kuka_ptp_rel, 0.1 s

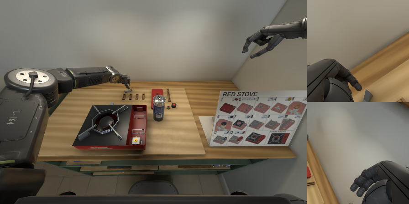R joints 115 77 -85 94 110 -66 -12, 523 -359 408, 26 16 -95, 81 51 30, 20, tips 13 23 104, 20 56 106, 5 56 105, -8 34 56, -18 33 50. L joints 97 29 -123 65 84 -28 53, 707 174 99, 6 -20 -98, -100 -1 -5, 14, tips 13 -21 104, 13 -58 105, 5 -36 62, -8 -34 56, -18 -33 50. Torso joints 748. Base. Head 0 48. Camera 133 -1 567, 67 0 -74, 0 -100 0

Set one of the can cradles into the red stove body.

R: GRIP(19.4)
L: PTP_REL {A1 -1.50, A2 -2.38, A3 0.44, A4 -4.09, A5 -0.48, A6 -1.81, A7 5.35}
L: GRIP(13.8)
